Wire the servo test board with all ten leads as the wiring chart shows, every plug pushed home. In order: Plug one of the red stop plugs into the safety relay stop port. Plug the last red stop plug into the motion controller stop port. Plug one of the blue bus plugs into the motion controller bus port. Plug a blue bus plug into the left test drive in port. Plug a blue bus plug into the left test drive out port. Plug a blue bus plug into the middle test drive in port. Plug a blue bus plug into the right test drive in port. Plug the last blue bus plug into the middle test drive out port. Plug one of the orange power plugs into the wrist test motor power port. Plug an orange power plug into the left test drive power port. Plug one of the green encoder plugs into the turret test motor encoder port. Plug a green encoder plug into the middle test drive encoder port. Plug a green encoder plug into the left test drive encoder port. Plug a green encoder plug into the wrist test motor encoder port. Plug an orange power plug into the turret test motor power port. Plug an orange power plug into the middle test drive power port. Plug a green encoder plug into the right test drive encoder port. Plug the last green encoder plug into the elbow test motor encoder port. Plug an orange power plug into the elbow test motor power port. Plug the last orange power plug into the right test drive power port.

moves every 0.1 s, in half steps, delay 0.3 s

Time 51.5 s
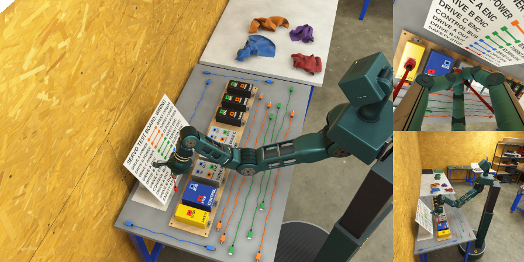C551 R464817457485593532541476588003t500499647i512507652m488507652e534799448

R481416557475526522500
R483422547477524520500
R486430533478520518500
R488436519480516517500
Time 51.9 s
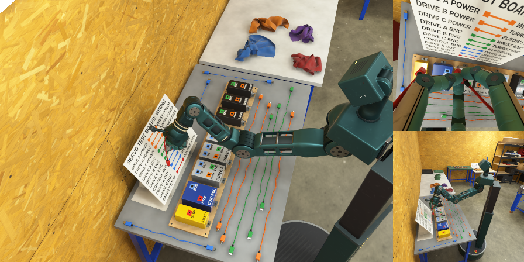C551 R459798471475595518562502579003t500499646i512507652m488507652e532789461

R491444501481510515500
R493448488483508514500
R496458474484504510500
R500464460487500509500
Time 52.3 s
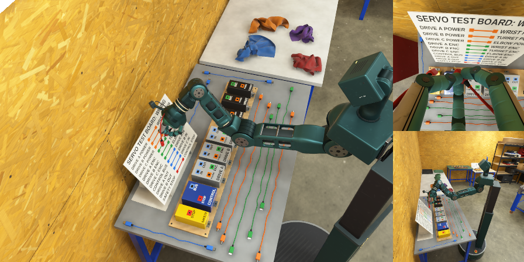C551 R456783476465593507570522568003t500499646i512507652m488507652e532782470

R502470444489496507500
R506476431490492505500
R513484422493488502500
R518490420494486500500
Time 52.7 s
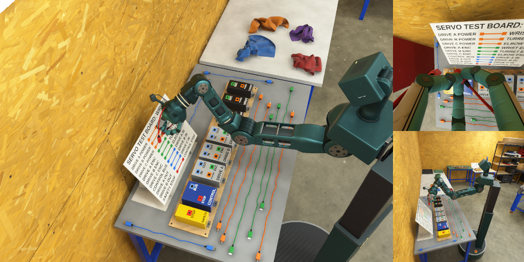C551 R455774470458591497570534563003t500499646i512507652m488507652e531779470

R522494427496486501500
R526498441498486499500
R530500457498486499500
R531498474498488499500
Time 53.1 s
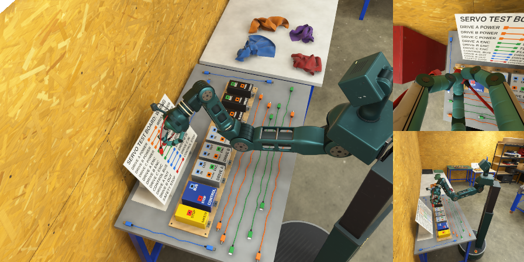C551 R458771453457590489563539567003t500499646i512507652m488507652e530781464

R534500492498492499500
R536500507498494499500
R538500526500494500500
R539500543499498502500
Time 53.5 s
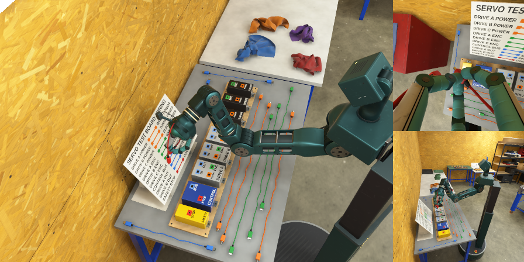C551 R464771445458589484557539572003t500499646i512507652m488507652e530784460

R542500561
R544500574499502502500
R545500587501504502500
R542500594502506501500
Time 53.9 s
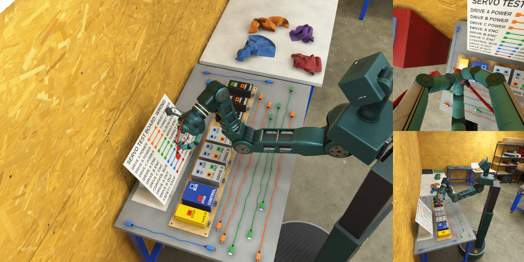C551 R472771451457589483555541573003t500499646i512507652m488507652e532787465

R539500591502506501500
R535500584500506500500
R530500574499506502500
R526500566501506502500
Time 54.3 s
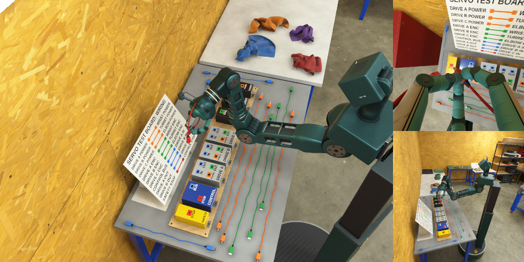C551 R481771470455588485557541572003t500499646i512507652m488507652e538789479

R524500558502506501500
R521500548502504501500
R517498541502504501500
R513500533
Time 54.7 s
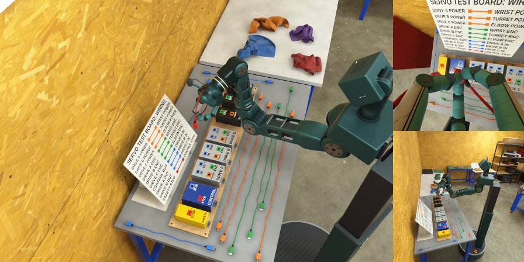C551 R487771486453587487559542569003t500499646i512507652m488507652e544789490

R509500524500502500500
R507500517500502500500
R503500509
hold
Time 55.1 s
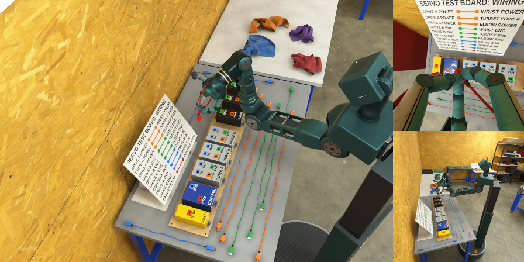C551 R491771494453587489560541568003t500499646i512507652m488507652e548789495

hold
hold
hold
hold
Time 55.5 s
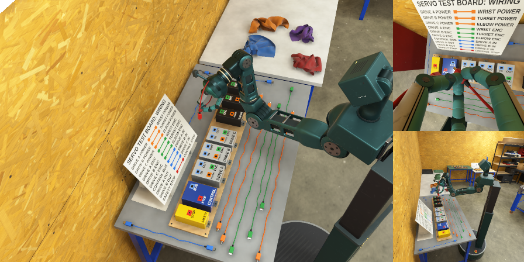C551 R491771496453587489561541568003t500499646i512507652m488507652e549788497

hold
R500500500499500502500
R501502498
R501506498500502500500
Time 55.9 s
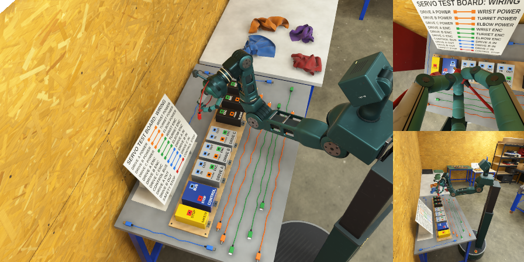C551 R491771496453587490561541568003t500499646i512507652m488507652e549788497

R501512498501504498500
R499520498502506499500
R499526498502506499500
R499534496503508497500
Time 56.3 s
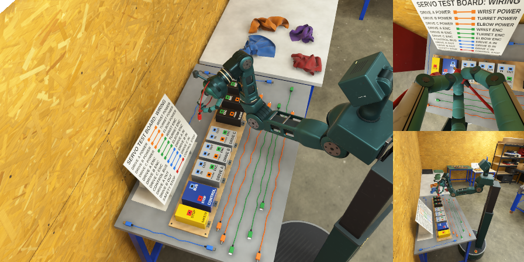C551 R491772495452587490561542567003t500499646i512507652m488507652e549789497

R499536491503508497500
R498536485501508498500
R495532475501506498500
R490528464502504499500
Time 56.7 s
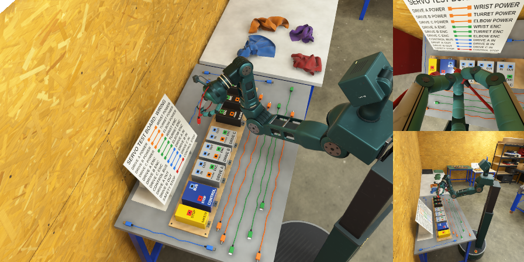C551 R491778495453588494566539565003t500499646i512507652m488507652e550794494

R487524452
R484520443
R481522438
R481524438
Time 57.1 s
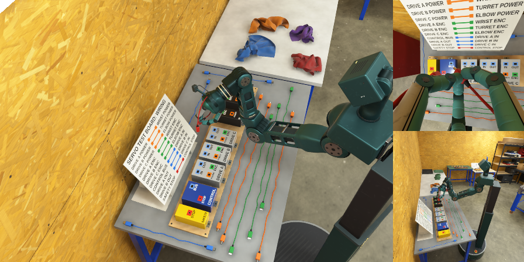C551 R490785489454589497568538563003t500499646i512507652m488507652e549801488

R483526438
R485528439
R486534442501500498500
R488540444503498497500
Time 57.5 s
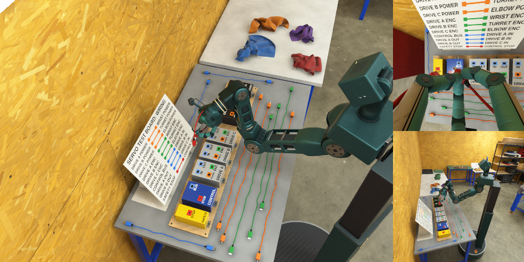C551 R486790476454589497568538563003t500499646i512507652m488507652e547806479

R490546445508496494500
R493554448514494490500
R495564446520490483500
R497570447525486478500
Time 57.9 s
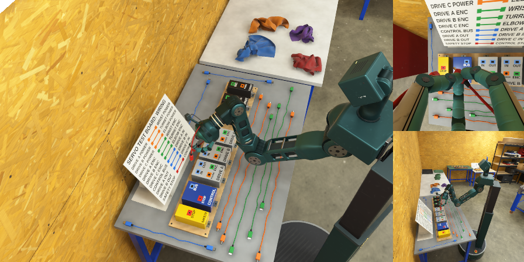C551 R483797464455590498569535564003t500499646i512507652m488507652e546812468

R497574449530484476500
R497576449532480476500
R494576450535476475500
R491574453537472476500
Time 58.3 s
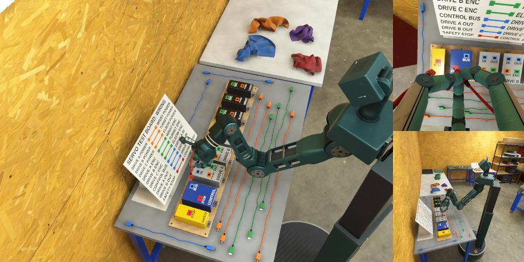C551 R483812453467594510566515573002t500499646i512507652m488507652e547816456

R489570461537468476500
R487568467537464476500
R483562472535460475500
R482558478533458474500
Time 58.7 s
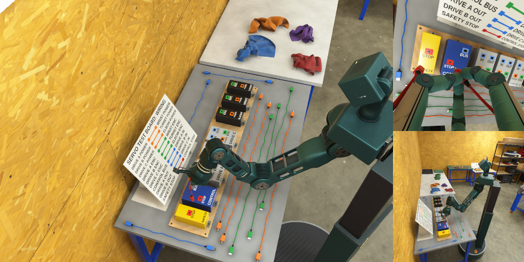C551 R482828443480593530551483584002t500499646i512507652m488507652e548818443

R480552483529458473500
R482550484525460474500
R485548481520464477500
R488546478517470480500
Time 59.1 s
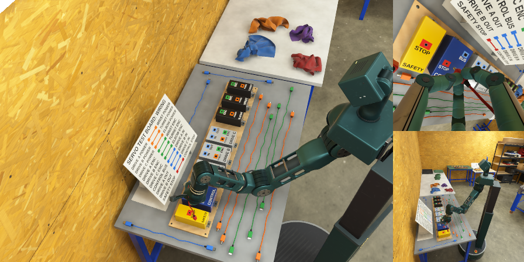C551 R478841438486586549520454586002t500499646i512507652m488507652e547817435

R489542474510478486500
R492540472504488493500
R495534475501494496500
R498528480
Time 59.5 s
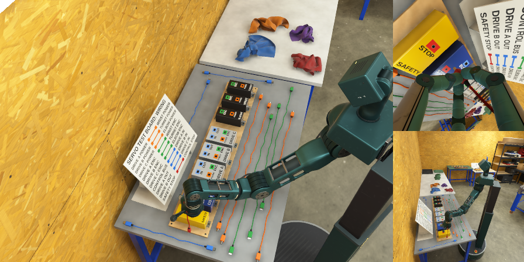C551 R475852433487580559488440579002t500499646i512507652m488507652e543811428

R498522487
R498514493
R499506498
hold
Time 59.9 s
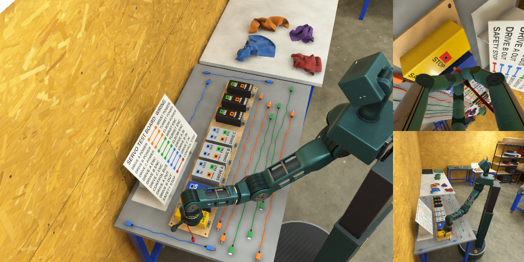C551 R474858429487580559485439578002t500499646i512507652m488507652e543809426

hold
R502500501
hold
hold
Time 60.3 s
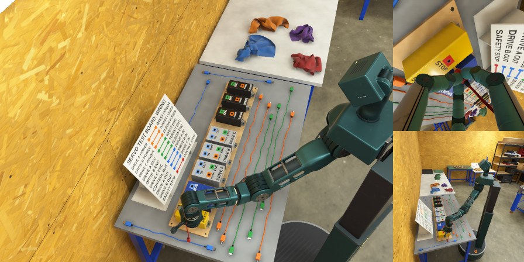C551 R474860429486580559485440578002t500499646i512507652m488507652e543809426

hold
hold
hold
hold
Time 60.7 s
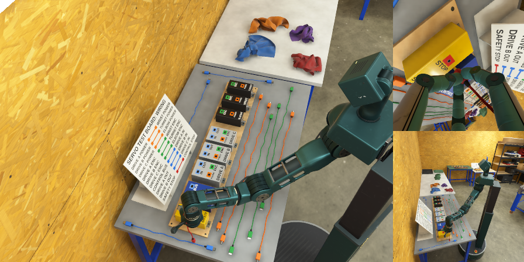C551 R474860429486580559485440578002t500499646i512507652m488507652e543809426

hold
hold
hold
hold
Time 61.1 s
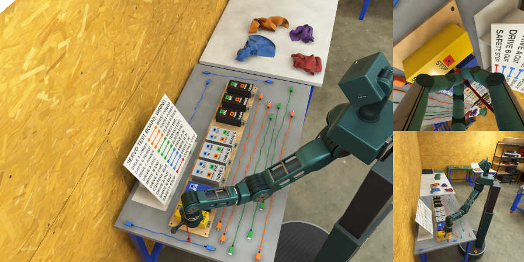C551 R474860429486580559485440578002t500499646i512507652m488507652e543809426

hold
R500500500
hold
hold
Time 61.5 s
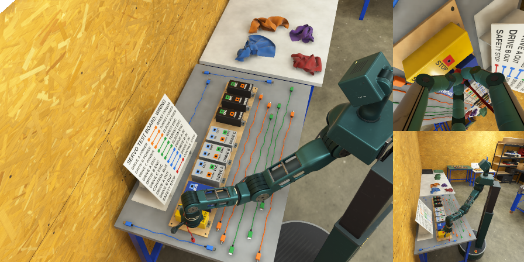C551 R474860429486580559485440578002t500499646i512507652m488507652e543809426

hold
hold
hold
hold
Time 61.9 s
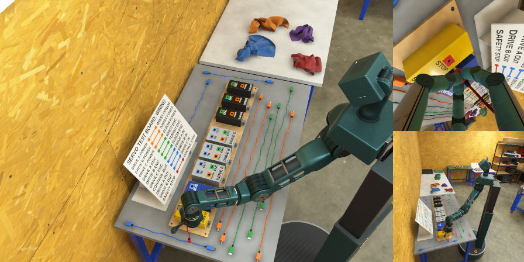C551 R474860429486580559485440578002t500499646i512507652m488507652e543809426

hold
hold
hold
hold
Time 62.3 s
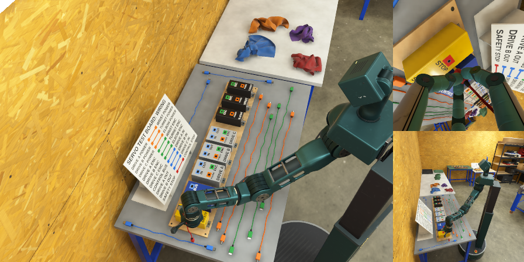C551 R474860429486580559485440578002t500499646i512507652m488507652e543809426

hold
hold
hold
hold
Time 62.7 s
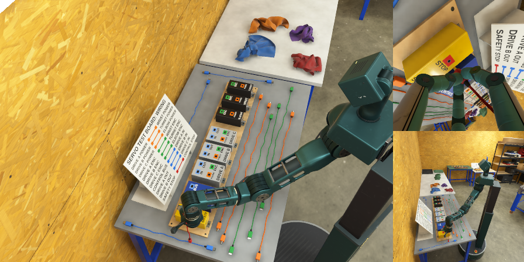C551 R474860429486580559485440578002t500499646i512507652m488507652e543809426

hold
hold
hold
hold
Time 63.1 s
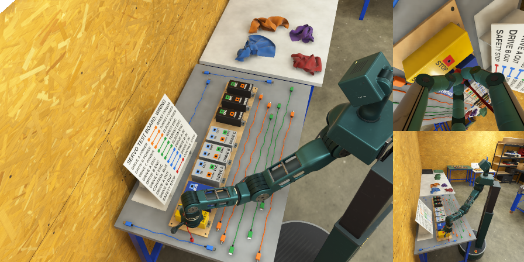C551 R474860429486580559485440578002t500499646i512507652m488507652e543809426

hold
hold
hold
hold
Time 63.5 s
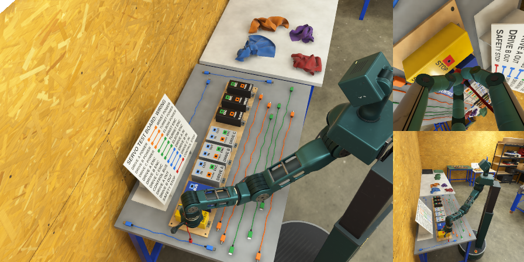C551 R474860429486580559485440578002t500499646i512507652m488507652e543809426

hold
hold
hold
hold
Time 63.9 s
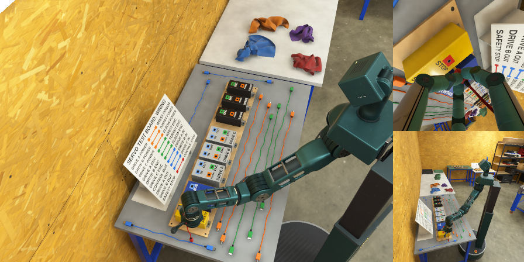C551 R474860429486580559485440578002t500499646i512507652m488507652e543809426

hold
hold
hold
hold
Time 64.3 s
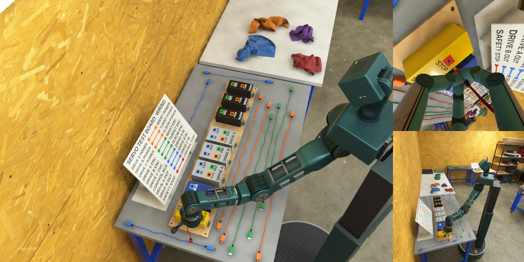C551 R474860429486580559485440578002t500499646i512507652m488507652e543809426

hold
hold
hold
hold
